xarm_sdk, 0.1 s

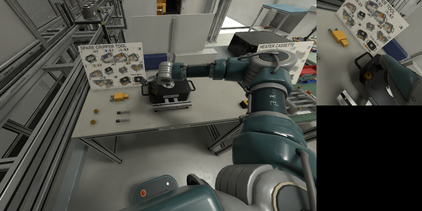R 590 -133 954, 0 2 -100, 98 19 1, 10, tips 9 29 124, 17 64 126, 7 45 70, -10 42 62, -22 41 56. Base. Head -17 52. Camera 126 -25 1421, 59 -18 -79, -29 -96 0
arm.set_servo_cartesian([589.5, -133.1, 954.0, 179.6, -0.9, 101.0])
arm.set_gripper_position(89)
arm.move_thumb(9.2, 28.9, 124.3)
arm.move_index(17.0, 63.5, 125.8)
arm.move_middle(6.8, 44.5, 69.7)
arm.move_ring(-10.1, 42.1, 62.5)
arm.move_little(-21.8, 40.9, 56.3)
base.move(0.0, 0.0, 0.0)
head.move(-16.9, 52.0)

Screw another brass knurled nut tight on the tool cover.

arm.set_servo_cartesian([589.0, -133.3, 953.4, 179.7, -0.9, 100.9])
arm.set_gripper_position(94)
arm.move_thumb(14.3, 26.5, 124.3)
arm.move_index(15.2, 66.0, 125.8)
arm.move_middle(6.8, 44.4, 68.9)
arm.move_ring(-10.2, 42.1, 62.6)
arm.move_little(-21.5, 40.9, 56.3)
base.move(0.2, -0.1, 0.0)
